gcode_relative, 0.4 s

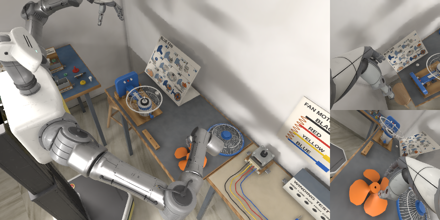R 587 -310 898, 0 0 -100, 14 99 0, 31, tips 13 18 134, 17 84 135, 7 47 80, -11 43 71. L 529 384 1315, 0 0 -100, -100 0 0, 104, tips 9 10 133, 25 -112 135, 7 -113 135, -11 -113 131. Base. Camera 122 -718 1959, 36 52 -77, 83 -56 1

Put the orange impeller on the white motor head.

T1 G91 G1 X-0.1 Y0.6 Z-7.8 A0.0 B0.0 C0.0 S31.2
